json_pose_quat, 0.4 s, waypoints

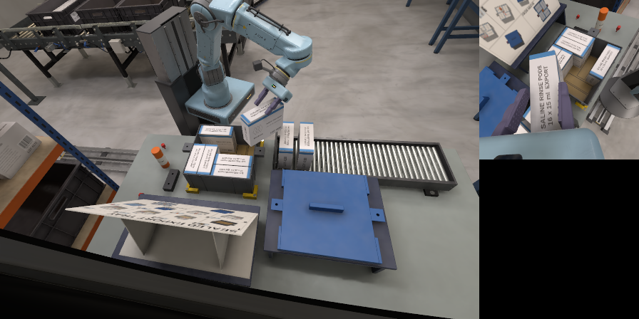R 473 -254 313, -37 -72 -59, -90 44 1, 48. Base. Camera 773 -769 813, -38 46 -80, 85 51 -12
{"arm": {"position": [0.473, -0.254, 0.313], "rotation": [0.386, 0.473, -0.757, 0.232], "gripper": 0.048}, "base": [0.000, 0.000, 0.000]}

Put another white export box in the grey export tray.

{"arm": {"position": [0.360, -0.291, 0.287], "rotation": [0.432, 0.288, -0.843, 0.137], "gripper": 0.039}}
